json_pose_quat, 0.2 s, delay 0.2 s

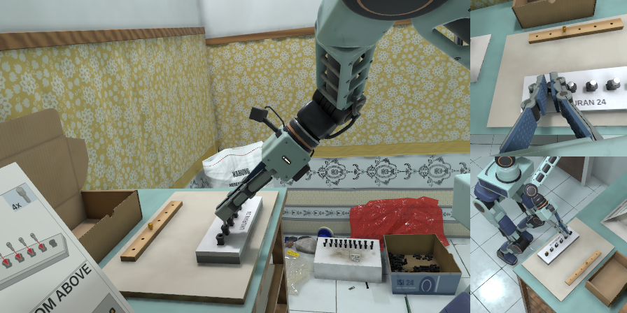R 488 -163 89, 75 -6 -66, -9 -100 -1, 9. Base. Camera 456 513 396, 1 -96 -29, -99 2 -11
{"arm": {"position": [0.488, -0.163, 0.089], "rotation": [0.015, 0.909, -0.040, 0.414], "gripper": 0.009}, "base": [0.000, 0.000, 0.000]}

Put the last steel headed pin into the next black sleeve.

{"arm": {"position": [0.488, -0.163, 0.080], "gripper": 0.000}}
